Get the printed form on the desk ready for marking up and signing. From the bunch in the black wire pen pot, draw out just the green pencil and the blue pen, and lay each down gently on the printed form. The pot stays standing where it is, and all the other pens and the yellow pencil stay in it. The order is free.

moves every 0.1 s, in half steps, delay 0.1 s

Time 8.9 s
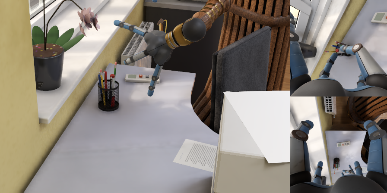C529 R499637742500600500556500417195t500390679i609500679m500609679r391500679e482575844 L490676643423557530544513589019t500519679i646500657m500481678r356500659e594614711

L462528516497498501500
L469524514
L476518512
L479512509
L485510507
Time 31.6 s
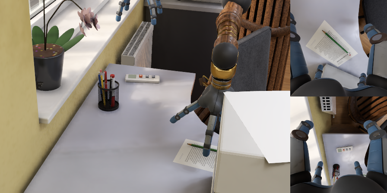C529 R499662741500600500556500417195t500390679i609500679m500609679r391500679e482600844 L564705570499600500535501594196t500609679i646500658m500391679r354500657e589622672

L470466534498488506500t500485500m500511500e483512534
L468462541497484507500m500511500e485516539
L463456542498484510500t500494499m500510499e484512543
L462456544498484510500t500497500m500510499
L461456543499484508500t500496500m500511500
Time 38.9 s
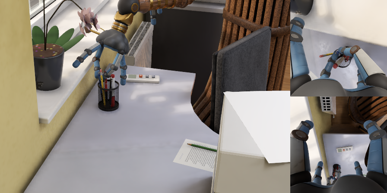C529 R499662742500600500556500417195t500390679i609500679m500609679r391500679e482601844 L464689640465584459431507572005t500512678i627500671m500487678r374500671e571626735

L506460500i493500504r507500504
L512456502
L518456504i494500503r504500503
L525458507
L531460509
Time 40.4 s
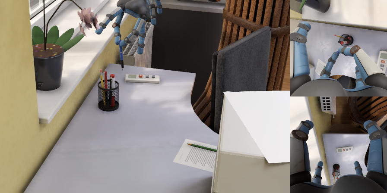C529 R499662742500600500556500417195t500390679i609500679m500609679r391500679e482600844 L484657648465584459431506572005t500512678i616500677m500487678r383500677e581632744

hold
hold
L518506481500506494500
L534516461500512487500
L547524443502516484500
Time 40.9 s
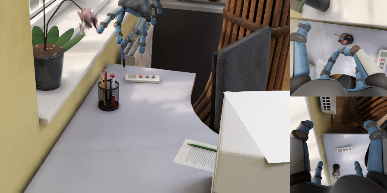C529 R499662742500600500556500417195t500390679i609500679m500609679r391500679e482600844 L486658645467585460433509574005t500512678i616500677m500487678r383500677e580632741

L555528431503520480500
L559530426504522478500
L562528425502522477500e482492451
L565522424501522479500e481490448
L565518422502522477500
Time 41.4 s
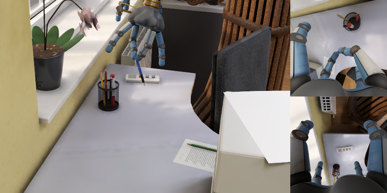C529 R499662742500600500556500417195t500390679i609500679m500609679r391500679e482600844 L501667627478592467452519586005t500512678i616500677m500487678r383500677e577631728

L566514420502522477500
L564512419502522477500
L567512418500522477500
L567510418500522477500
L566510420502522477500
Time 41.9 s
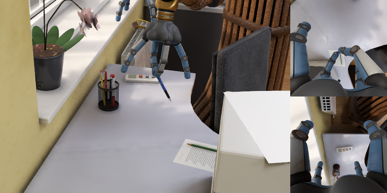C529 R499662742500600500556500417195t500390679i609500679m500609679r391500679e482600844 L519671604492596473477525594005t500512678i616500677m500487678r383500677e574628710

L565512422502524477500
L565518424500522477500e493478438
L559522426500522477500
L554532435499522478500
L550544440501520479500
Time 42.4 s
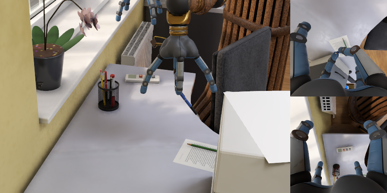C529 R499662742500600500556500417195t500390679i609500679m500609679r391500679e482600844 L537676583509596475504525597005t500512678i616500677m500487678r383500677e575623694

L546552445501520479500
L544554446499520480500
L542556450499520480500
L541552453500518483500
L534544461499516485500
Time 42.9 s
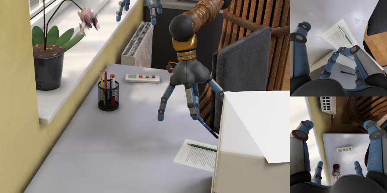C529 R499662742500600500556500417195t500390679i609500679m500609679r391500679e482600844 L550691568523594474527519594005t500512678i616500677m500487678r383500677e579620679

L526534471498514489500
L514520486
L503504497498502499500
hold
hold
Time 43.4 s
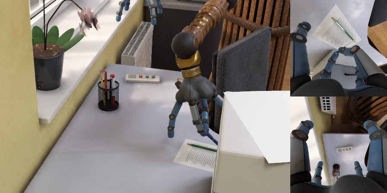C529 R499662742500600500556500417195t500390679i609500679m500609679r391500679e482600844 L555698562528592472536517592005t500512678i616500677m500487678r383500677e580619675

hold
hold
L501498503
L500498504
hold
hold
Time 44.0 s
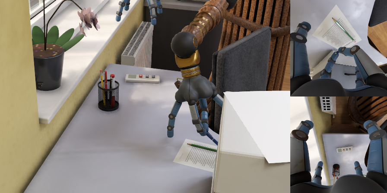C529 R499662742500600500556500417195t500390679i609500679m500609679r391500679e482600844 L554698562527592472536518592005t500512678i616500677m500487678r383500677e580619676

hold
L499506502t500495498m499509495r501500500
L499514504t500496499m499508496
L499520504502500501500t500497499i502500500m499507497r499500499
L496524505501500503500i504500498m499506497r496500498
L494526504502500507500t500497498i506500497r493500497
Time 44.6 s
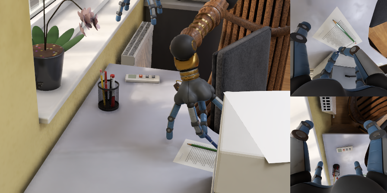C529 R499662742500600500556500417195t500390679i609500679m500609679r391500679e482600844 L554702563527592473536517592006t500513679i617500676m500487679r384500677e581618674

L494528504505502510500i506500497m499505497r493500496
L493526502506502517500i507500497r493500496
L491528501509504522500t500498499i506500497r494500497
L494530500510506525500i504500497r495500497
L494530500509504527500i503500498m500504498r496500498
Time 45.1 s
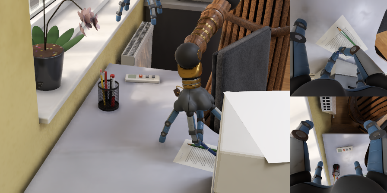C529 R499662742500600500556500417195t500390679i609500679m500609679r391500679e482600844 L550710563513597478535516592007t500513679i626500672m499487678r373500671e583618672

L496526499508504524500i503500498
L498522499506504519500
L498516499504502512500t500497498i502500499r499500499
L499510502502502507500r499500499
L499502502
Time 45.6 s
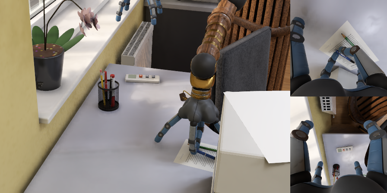C529 R499662742500600500556500417195t500390679i609500679m500609679r391500679e482600844 L548717562496599483535517592007t500513679i630500669m499487678r370500670e586618669

hold
hold
hold
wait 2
Lt500499499m500502499
L502494501t500501500m500501500
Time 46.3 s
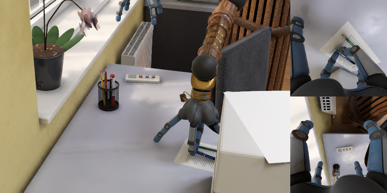C529 R499662742500600500556500417195t500390679i609500679m500609679r391500679e482600844 L548718563495598483536517592007t500513678i631500669m499487678r370500669e586618669

Lm500499500
Lt500501500m500498500
L503498503t500502500m500497500
Lt500503500m500497500
Lt500504500i504500497m500496500r496500497
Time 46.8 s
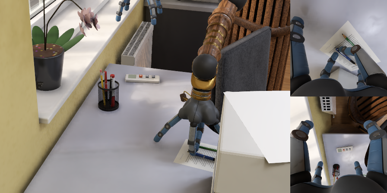C529 R499662742500600500556500417195t500390679i609500679m500609679r391500679e482600844 L548717562495598483536517592012t500516679i631500669m499484679r370500669e586618669

L501494503i509500493r490500493
L501482503t500507500i511500491m500492500r489500492
L501466503t500509500i510500492m501491500r491500493e486494503
L501446503i507500495r493500495
L501430503
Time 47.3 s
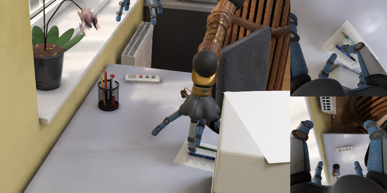C529 R499662741500600500556500417195t500390679i609500679m500609679r391500679e482600844 L548710562495598483536518592032t500526678i644500659m500475678r357500660e584619672

L501418503i502500499r497500498
L502408501
L502402501
L502404501i501500499
L500416500i502500498
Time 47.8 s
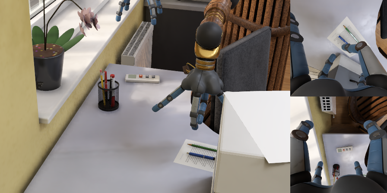C529 R499662742500600500556500417195t500390679i609500679m500609679r391500679e482600844 L549689562495598483536518592035t500527679i644500659m500473678r354500658e581619675

L500434500e478478490
L502462501
hold
hold
hold
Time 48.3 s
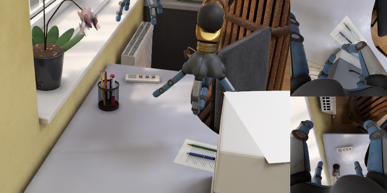C529 R499662742500600500556500417195t500390679i609500679m500609679r391500679e482600844 L548677562495598483536517592035t500527679i644500659m500473678r354500658e578617675

hold
hold
hold
hold
hold
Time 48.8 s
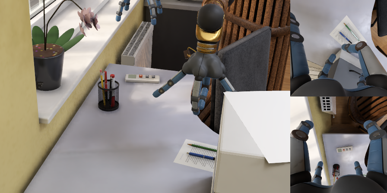C529 R499662742500600500556500417195t500390679i609500679m500609679r391500679e482600844 L548677562495598483536517592035t500527679i644500659m500473678r354500658e578616675

hold
hold
hold
hold
hold
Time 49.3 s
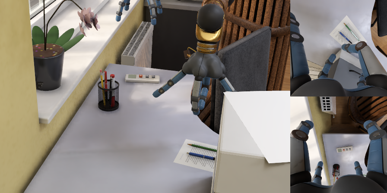C529 R499662742500600500556500417195t500390679i609500679m500609679r391500679e482600844 L548677562495598483536517592035t500527679i644500659m500473678r354500658e578616675

done
